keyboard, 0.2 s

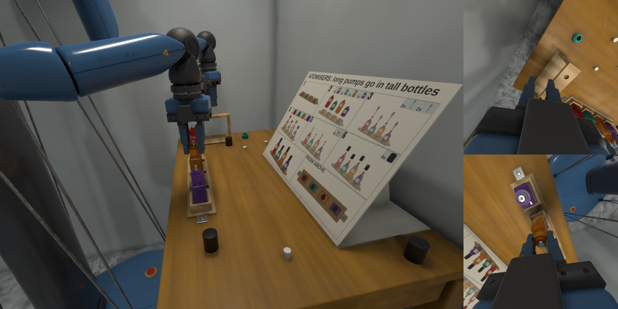R -103 198 508, 0 100 0, -100 0 5, 26. L -93 163 917, 0 100 0, 55 0 -84, 26. Base. Camera 315, -2 40 92, 100 5 0

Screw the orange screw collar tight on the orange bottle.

R> e13 x10
